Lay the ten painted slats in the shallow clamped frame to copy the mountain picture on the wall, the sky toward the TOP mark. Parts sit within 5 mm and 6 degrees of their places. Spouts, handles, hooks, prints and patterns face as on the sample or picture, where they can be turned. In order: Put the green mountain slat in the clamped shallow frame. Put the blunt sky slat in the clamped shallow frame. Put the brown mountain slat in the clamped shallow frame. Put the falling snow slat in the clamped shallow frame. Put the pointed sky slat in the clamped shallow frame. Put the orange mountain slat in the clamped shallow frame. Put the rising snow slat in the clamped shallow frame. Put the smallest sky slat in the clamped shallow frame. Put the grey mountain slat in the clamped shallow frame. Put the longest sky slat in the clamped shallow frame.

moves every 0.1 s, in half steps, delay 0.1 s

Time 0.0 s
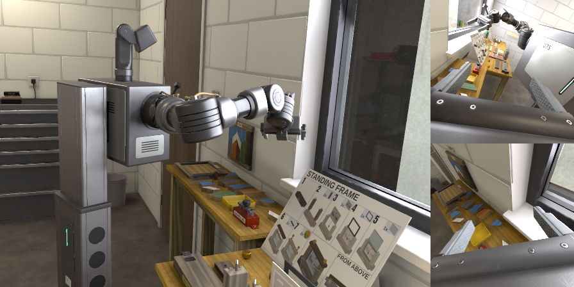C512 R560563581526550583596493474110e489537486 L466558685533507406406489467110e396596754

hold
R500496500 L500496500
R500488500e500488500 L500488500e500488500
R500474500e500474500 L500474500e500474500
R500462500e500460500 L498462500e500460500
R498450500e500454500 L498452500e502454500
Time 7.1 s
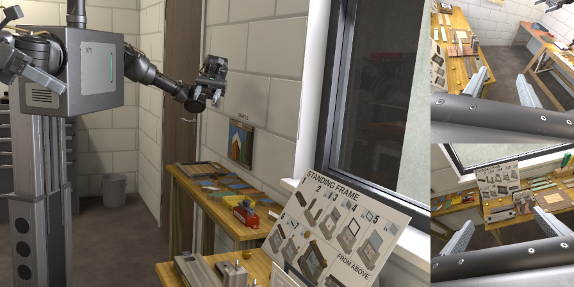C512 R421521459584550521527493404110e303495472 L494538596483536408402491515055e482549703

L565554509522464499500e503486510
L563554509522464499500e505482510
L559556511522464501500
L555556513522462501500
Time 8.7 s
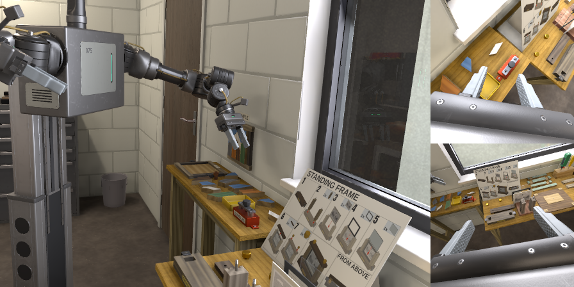C512 R421521459584550521527493404110e303495472 L529582607543581459436495423055e493533695

L503554528513462517500e522464461
L500554530511462519500e520464461
L496546530511464519500e520458463
L494536530509464520500e518456463
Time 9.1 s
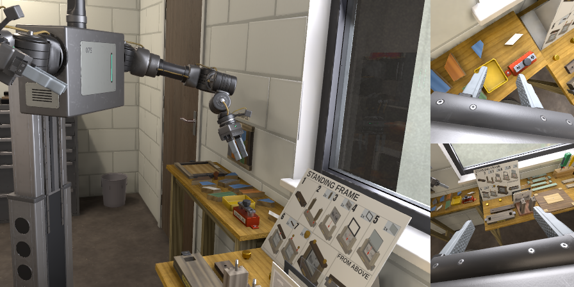C512 R421521459584550521527493404110e303495472 L530594613540589479461496408055e498524686

L490536531507462520500e514462467
L488544533507462522500e510474469
L484556533505462522500e507488474
L482562535505462522500
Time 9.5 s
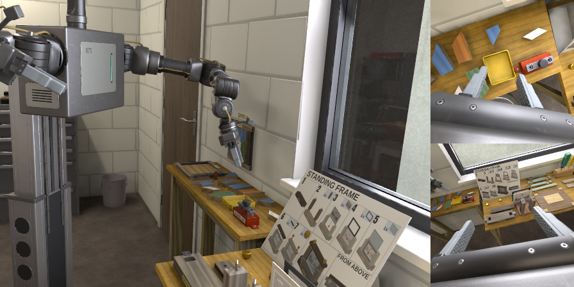C512 R421521459584550521527493404110e303495471 L528600618533594491483497402055e500519682

L480564533501462520500
L478564535501462522500
L476562537499462522500
L474560537497462522500
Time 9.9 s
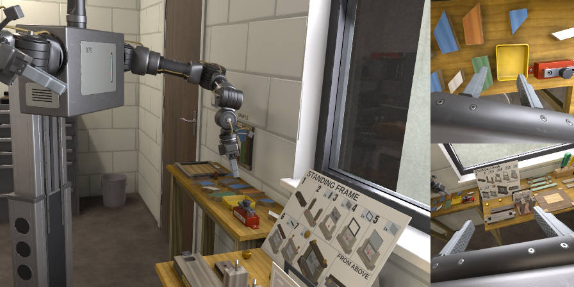C512 R421521459584550521527493404110e303495471 L524613624520598500508498400055e500523679

L474556535497464520500
L474554535495464520500
L477548529495470516500
L483542523497478512500
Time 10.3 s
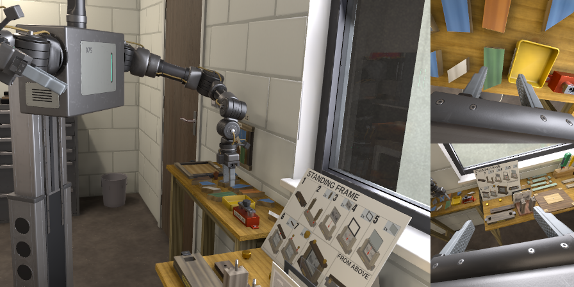C512 R421521459584550521527493404110e303495472 L520624631505600501533500406055e498530682

L491526511
L496510504500496502500
hold
hold
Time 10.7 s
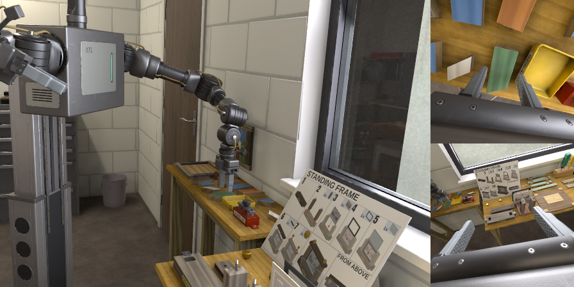C512 R421521459584550521527493404110e303495471 L517630634500600500543500410055e496534684

hold
hold
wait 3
L498516502
L498532502
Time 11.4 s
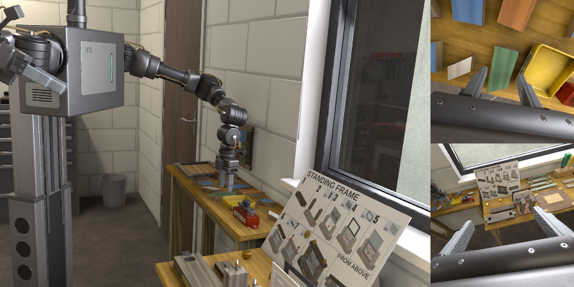C512 R421521459584550521527493404110e303495471 L517629634500600500542500409055e496534684

L498540504
L500530502498500498500
L500518500
hold
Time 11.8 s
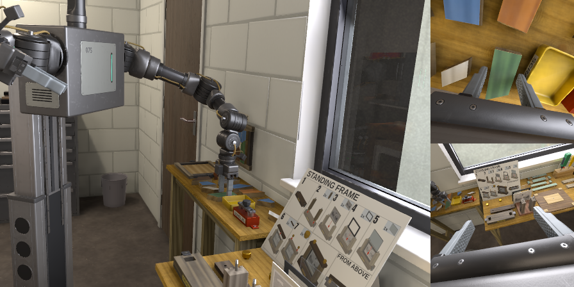C512 R421521459584550521527493404110e303495471 L517635635500600500542500409055e495537683

hold
hold
hold
L500500500500500500483
hold
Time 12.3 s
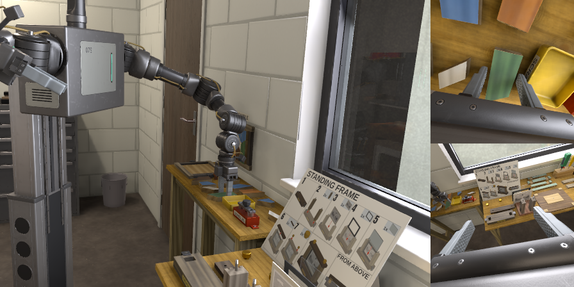C512 R421521459584550521527493404110e303495471 L517636635500600500542499409055e495538683

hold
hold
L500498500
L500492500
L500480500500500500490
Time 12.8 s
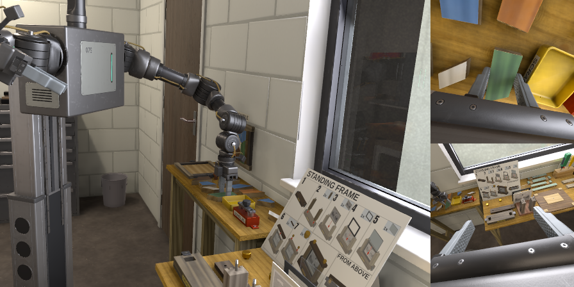C512 R421521459584550521527493404110e303495471 L517636635500600500542499409044e495538683

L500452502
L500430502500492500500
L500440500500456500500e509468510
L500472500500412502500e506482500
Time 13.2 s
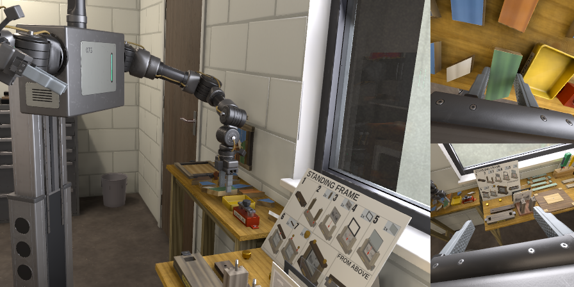C512 R421521459584550521527493404110e303495471 L517627635501600499546499411045e496532686

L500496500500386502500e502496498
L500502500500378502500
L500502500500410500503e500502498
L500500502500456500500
